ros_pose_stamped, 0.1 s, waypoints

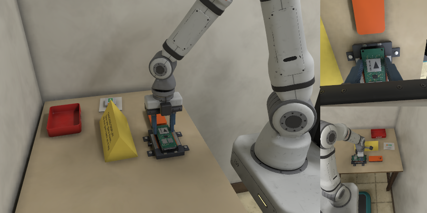R 384 -162 40, 0 0 -100, -100 0 0, 46. Base. Camera 556 569 558, -19 -85 -50, -98 22 -1
pose: {position: {x: 0.3845, y: -0.1622, z: 0.0398}, orientation: {x: 0.706, y: -0.708, z: 0.000, w: 0.001}}
gripper: {position: 0.0463}
base: {forward: 0.0000, left: 0.0000, turn_left: 0.000}

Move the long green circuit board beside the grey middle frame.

pose: {position: {x: 0.3846, y: -0.1863, z: 0.0503}, orientation: {x: 0.706, y: -0.709, z: 0.000, w: 0.002}}
gripper: {position: 0.0442}
base: {forward: -0.0005, left: 0.0000, turn_left: -0.001}
